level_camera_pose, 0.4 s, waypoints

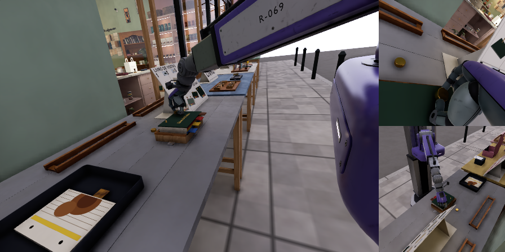R -83 246 738, 0 100 -1, -59 1 81, 3, tips 17 30 104, 18 64 105, 7 32 74, -8 28 67, -17 30 58. Base. Camera 1107, -5 39 92, 99 12 0
R479561435500600499441501581003t500500500i500500500m500500500r500500500l500500500 B500500500

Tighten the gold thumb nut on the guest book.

R479562434500600500519500598000t501509496i502489494m500500497r500500496l500501499
